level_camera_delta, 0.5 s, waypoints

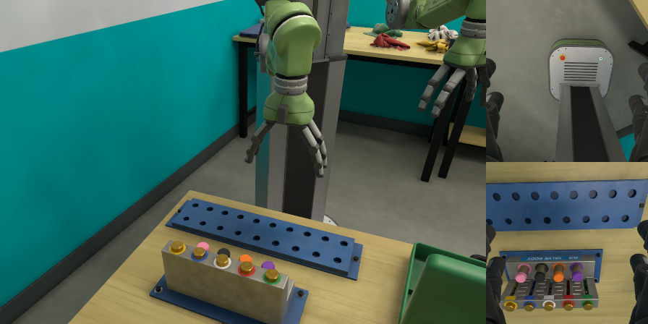R 86 380 641, 0 100 0, 93 0 -38, 126, tips 18 -74 147, 18 73 146, -18 74 147, -18 -74 147. L 476 312 773, 0 100 0, -92 0 -39, 126, tips 18 74 147, 18 -74 147, -18 -74 147, -18 74 147. Base. Camera 595, 0 51 86, 100 1 0

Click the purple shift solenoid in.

done
